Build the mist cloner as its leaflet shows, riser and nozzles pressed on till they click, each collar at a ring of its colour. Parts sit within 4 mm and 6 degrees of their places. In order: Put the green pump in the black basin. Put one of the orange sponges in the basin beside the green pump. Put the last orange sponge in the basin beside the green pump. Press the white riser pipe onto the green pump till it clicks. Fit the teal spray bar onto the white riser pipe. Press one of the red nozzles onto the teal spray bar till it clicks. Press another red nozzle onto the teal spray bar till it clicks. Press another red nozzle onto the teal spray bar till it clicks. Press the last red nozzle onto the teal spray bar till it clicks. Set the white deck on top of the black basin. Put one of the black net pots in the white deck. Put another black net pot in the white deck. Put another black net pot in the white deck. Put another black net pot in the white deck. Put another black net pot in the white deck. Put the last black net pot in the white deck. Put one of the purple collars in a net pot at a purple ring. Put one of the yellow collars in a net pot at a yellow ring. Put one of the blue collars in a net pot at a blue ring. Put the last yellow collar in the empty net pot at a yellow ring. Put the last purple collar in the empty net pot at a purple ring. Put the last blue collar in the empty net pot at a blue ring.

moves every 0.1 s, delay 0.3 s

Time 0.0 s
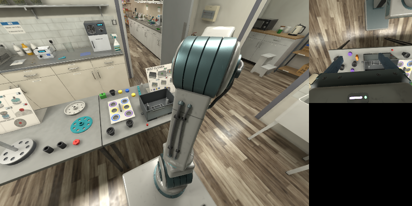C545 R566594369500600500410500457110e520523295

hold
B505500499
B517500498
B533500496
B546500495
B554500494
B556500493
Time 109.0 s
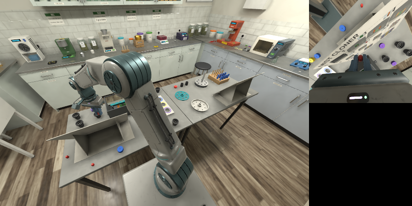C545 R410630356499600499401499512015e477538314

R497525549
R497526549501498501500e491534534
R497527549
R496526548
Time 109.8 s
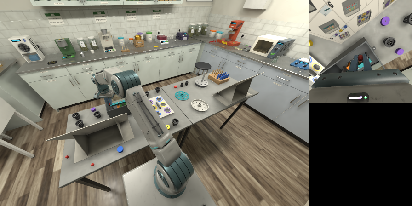C545 R407650396499600499400499508015e468563338

R498515517
R499513508
R499507503
hold
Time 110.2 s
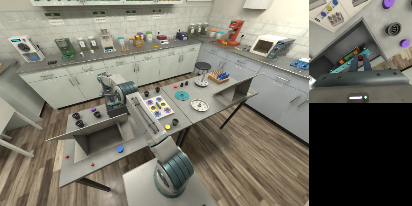C545 R406660412500600499400500507015e463585349

hold
hold
hold
hold
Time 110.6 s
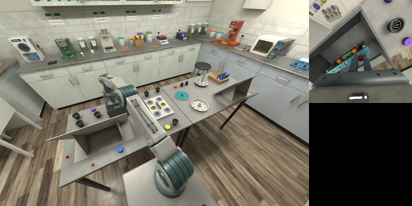C545 R406663414500600499400500507015e463587349

R500502499
R500505499
R500506499
R500506500
R500505500
R500506500
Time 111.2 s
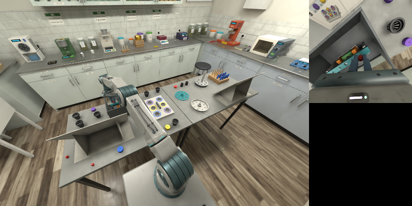C545 R406663414499600499400500507015e463587349

R500506500
R501506500
R501508500
R500509500
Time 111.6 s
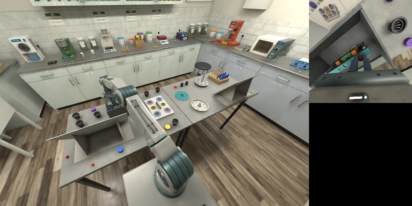C545 R406666414499600499400499507015e463588349

R500509500
hold
hold
R500503500500500500500
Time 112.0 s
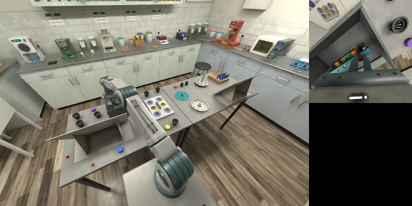C545 R405667414499600500400499507015e462589350

R500501500500500500514
R500500500500500500510
hold
hold
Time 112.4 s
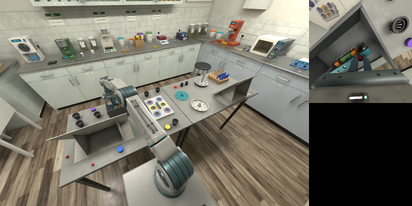C545 R406667414499600500400499507017e462588350

R500498500
R500491500
R500482498500500500511
R500472488500499500500
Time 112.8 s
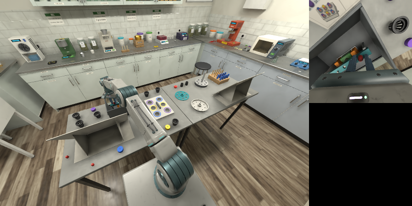C545 R406667414499600500400499507025e463588349

R500467475500497500500
R500467463500495500500
R499470455500494500500
R499472452500494500500
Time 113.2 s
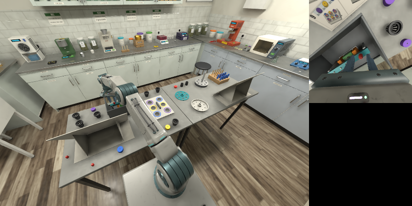C545 R406657408499600500400499505036e464578346

R499473451500494500500
R499474450499493500500
R500474451499492499500
R499474451500492499500e513470474
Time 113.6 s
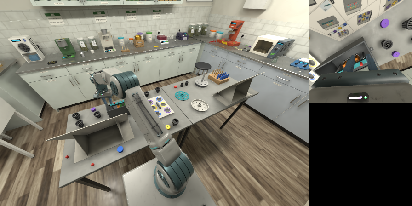C545 R405645389499600500400499496036e469557334

R499475450500492500500
R500476450499493500500
R500476449499492499500
R499478448500492499500
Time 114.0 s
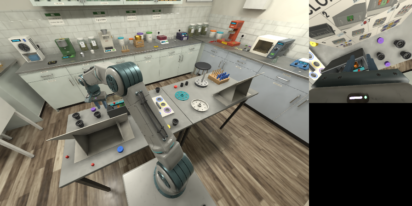C545 R405634368499600501401499485036e474544322

R500480448500492500500
R500482448499492500500
R501486447499493500500
R502495447500493500500
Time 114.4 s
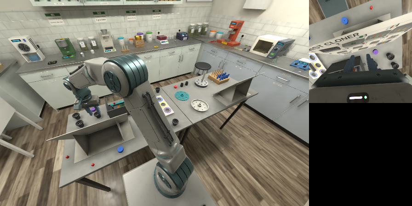C545 R405626348499600501403500475036e478537313

R503506448500493499500
R501522454499494499500
R498536461499494500500
R495545469500495500500
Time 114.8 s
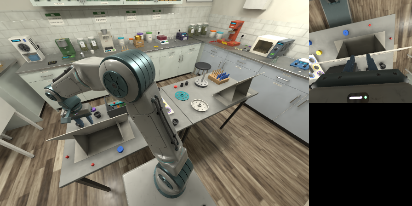C545 R405622326499600501407499464036e483531301

R493548473500495500500
R492550477
R491551480
R490551482
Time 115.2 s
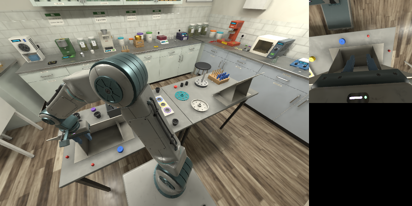C545 R404638310500600500410500457036e479531298

R490551484
R491549485
R492546487
R495539491
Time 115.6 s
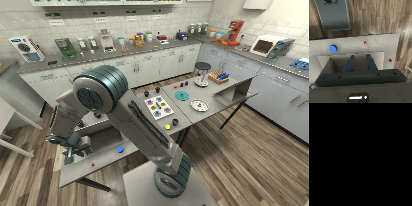C545 R400662301500600500411500455036e462542300

R497532495
R499523499
R500516499
R500508500
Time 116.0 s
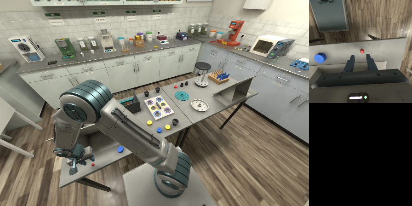C545 R397680297500600500411500455036e451551300

hold
hold
R501500500
R500501500
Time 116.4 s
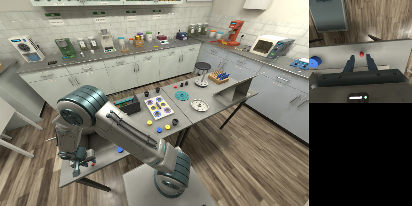C545 R397684297500600500411500455036e449554300

R498506501
R496512501
R496517500
R498518500e491513504
R500514500
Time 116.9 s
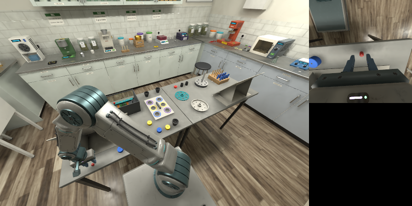C545 R397686297500600500411500455036e447556300

R500509500
R500505500
hold
hold
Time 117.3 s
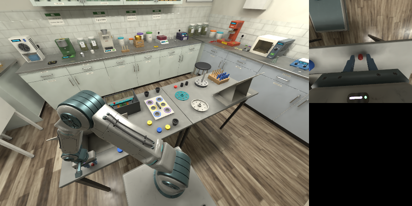C545 R396692297500600500410500455036e444559301

R500499500500500500471
hold
hold
hold
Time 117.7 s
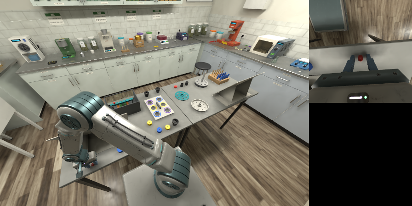C545 R396693297500600500411500455036e444560301

hold
hold
R501491500
R501481500
R501468501
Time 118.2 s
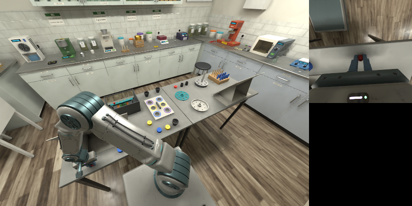C545 R396693297500600500411500455015e444560301

R502459503
R504452507
R507449510
R510448514
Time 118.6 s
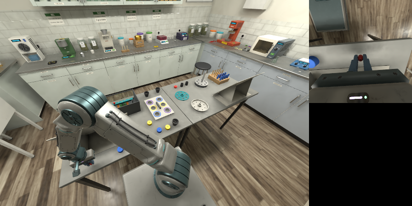C545 R396683297500600500411500455015e448555301

R511449516
R511449518
R511450519
R512451520
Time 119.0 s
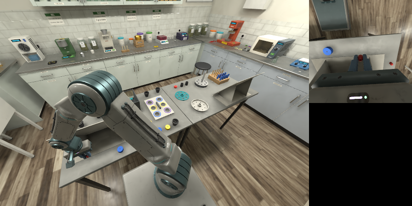C545 R399661302499600500411500455015e461543301

R512452522
R513454525
R512457530
R512464537
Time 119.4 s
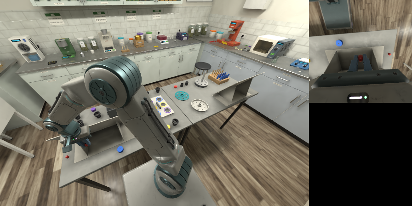C545 R404640310499600500411500455015e475534300

R511473543
R509487549
R506501552
R503514552
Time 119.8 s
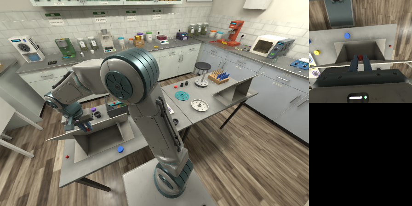C545 R410622326500600500411500455015e486529299

R501522550e490515531
R501525549
R502525549
R502524549
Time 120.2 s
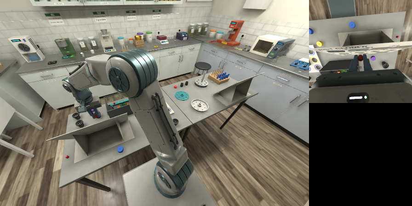C545 R411626348500600499411500455015e483534310

R502523549
R502523549
R503523550
R502523549
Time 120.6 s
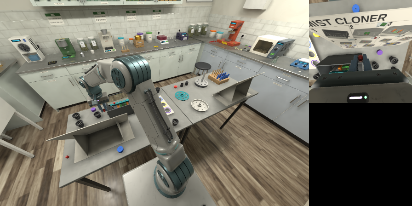C545 R412636369500600499411500455015e479543323

R502522549
R502522550
R503522550500501500500
R503522547
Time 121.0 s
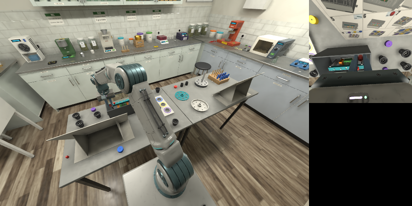C545 R413645387500600499411500455015e476552333

R502521542
R502519535
R502517527
R501515516
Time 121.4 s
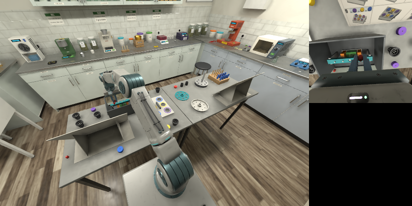C545 R414655410500600499410500456015e471573348

R500513507
R500508502
hold
hold
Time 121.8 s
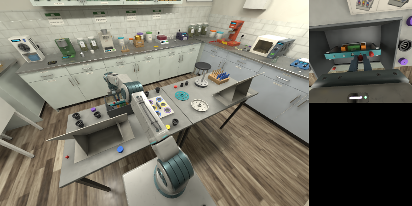C545 R414662418500600499410500456015e469584352

hold
R500501500
R499503500
R499505500
R500506500
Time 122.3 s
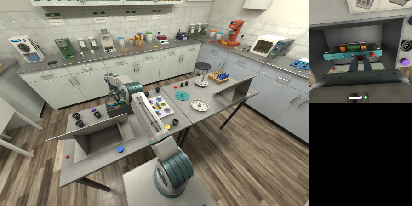C545 R414663418500600499410500456015e469584352

R500506500
R500506500
R500506499
R500506499
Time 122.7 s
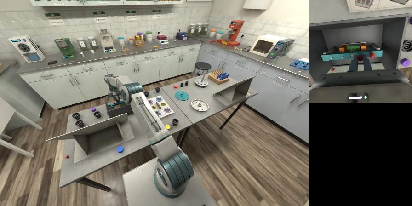C545 R414665418500600499410500456015e469585353

R500507500
R500508500
R500509500
hold
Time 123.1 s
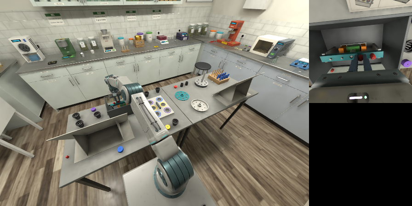C545 R414667418500600500410500456015e469586353

hold
R500503500
R500500500500500500515
R500500500500500500510
R500498500
